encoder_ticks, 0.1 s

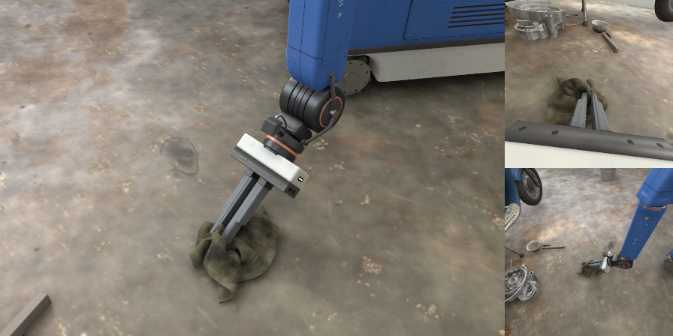R joints -67 77 98 -147 48 -3, 701 654 27, 64 46 -62, 58 -81 0, 11. Camera 740 1234 709, -11 -73 -67, -99 15 0
1287,2929,3165,378,2598,2015,11

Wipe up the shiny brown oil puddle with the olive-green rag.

1290,2905,3180,389,2587,2003,6
